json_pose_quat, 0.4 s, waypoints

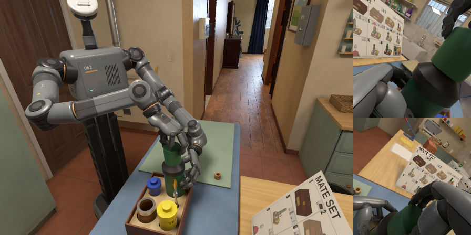R 680 -26 260, 0 1 -100, 97 24 0, 54, tips 16 12 123, 27 81 124, 6 83 124, -13 42 57. L 685 -18 115, -17 -92 -35, -98 18 0, 71, tips 16 -4 123, 28 -92 124, 6 -92 124, -14 -43 56. Base. Camera 1105 -381 663, -66 59 -46, 68 73 -4
{"right": {"position": [0.680, -0.026, 0.260], "rotation": [0.002, -0.615, -0.789, -0.004], "gripper": 0.054, "thumb": [0.016, 0.012, 0.123], "index": [0.027, 0.081, 0.124], "middle": [0.006, 0.083, 0.124], "ring": [-0.013, 0.042, 0.057]}, "left": {"position": [0.685, -0.018, 0.115], "rotation": [0.438, 0.525, -0.630, 0.368], "gripper": 0.071, "thumb": [0.016, -0.004, 0.123], "index": [0.028, -0.092, 0.124], "middle": [0.006, -0.092, 0.124], "ring": [-0.014, -0.043, 0.056]}, "base": [0.000, 0.000, 0.000]}

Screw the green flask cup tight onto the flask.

{"right": {"position": [0.684, -0.024, 0.259], "rotation": [0.000, -0.899, -0.438, 0.002], "gripper": 0.040, "thumb": [0.016, 0.011, 0.123], "index": [0.027, 0.080, 0.124], "middle": [0.006, 0.082, 0.124], "ring": [-0.013, 0.042, 0.058]}, "left": {"position": [0.686, -0.017, 0.114], "rotation": [0.439, 0.524, -0.634, 0.363], "gripper": 0.057, "thumb": [0.018, -0.023, 0.123], "index": [0.027, -0.083, 0.125], "middle": [0.006, -0.084, 0.124], "ring": [-0.013, -0.042, 0.056]}, "base": [0.000, 0.000, -0.001]}
